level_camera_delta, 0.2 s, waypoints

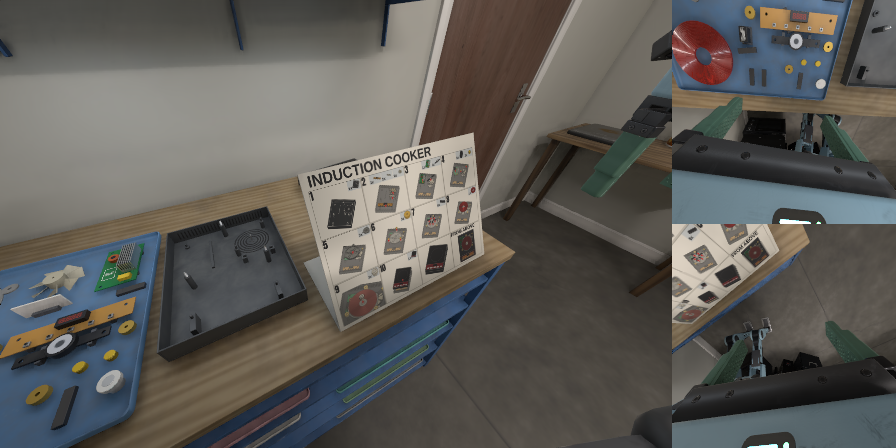R 381 143 247, 0 100 0, 99 0 13, 110. L -458 188 61, 0 100 0, 95 0 30, 110. Base. Camera 1298, 0 65 76, 100 0 0

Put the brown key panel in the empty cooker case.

R500500500500500500500 L445506496500493501500 B500500500
